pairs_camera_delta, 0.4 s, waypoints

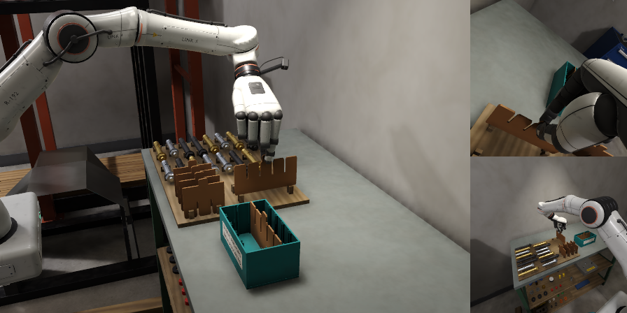R 77 -4 1070, 3 94 33, 24 31 -92, 0, tips 21 56 176, 23 75 178, 9 63 91, -14 58 81, -31 59 73. Base. Camera 553, -3 -92 -40

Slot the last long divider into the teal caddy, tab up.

position x=-4 y=-65 z=-41 rotation rx=-0.1 ry=-4.4 rz=-1.9 thumb thumb_x=+1 thumb_y=+14 thumb_z=-4 index index_x=+2 index_y=-14 index_z=-5 middle middle_x=+0 middle_y=+1 middle_z=-1 ring ring_x=-1 ring_y=+2 ring_z=-2 little little_x=+0 little_y=+0 little_z=+0 | base forward=+0 left=-1 turn_left=+0.0
